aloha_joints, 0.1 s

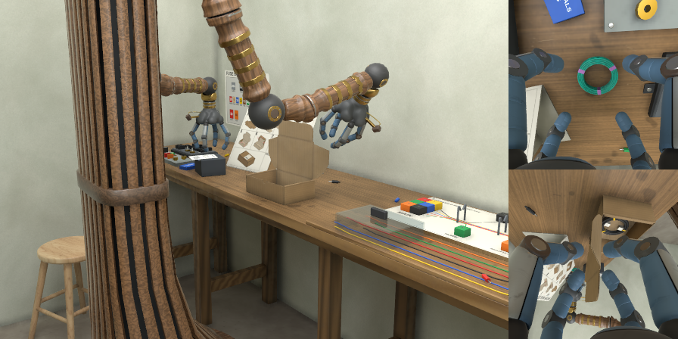R joints 1 18 4 90 37 -115 -142, 628 -116 230, -14 57 -81, -85 34 39, 44, tips 0 -32 179, 32 0 179, 0 32 179, -32 0 179. L joints -103 -37 119 65 32 -86 -69, 548 695 83, 0 0 -100, -71 70 0, 112, tips 0 66 179, 65 0 179, 0 -65 179, -66 0 179. Torso joints 605. Base. Camera -645 -1663 594, 51 83 -23, 85 -52 -1
[-1.797, -0.639, 2.069, 1.142, 0.550, -1.492, -1.196, 0.57, 0.000, 0.066, 0.179, 0.065, 0.000, 0.179, 0.000, -0.065, 0.179, -0.066, 0.000, 0.179, 0.017, 0.317, 0.065, 1.573, 0.648, -2.013, -2.486, 0.23, 0.000, -0.032, 0.179, 0.032, 0.000, 0.179, 0.000, 0.032, 0.179, -0.032, 0.000, 0.179, 0.605, 0.000, 0.000, 0.000]

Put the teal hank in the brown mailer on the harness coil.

[-1.795, -0.638, 2.069, 1.151, 0.549, -1.500, -1.195, 0.57, 0.000, 0.066, 0.178, 0.066, 0.000, 0.178, 0.000, -0.066, 0.179, -0.065, 0.000, 0.178, 0.091, 0.323, -0.029, 1.591, 0.690, -2.017, -2.447, 0.23, 0.000, -0.032, 0.179, 0.033, 0.000, 0.179, 0.000, 0.032, 0.179, -0.032, 0.000, 0.179, 0.593, 0.000, 0.000, 0.000]
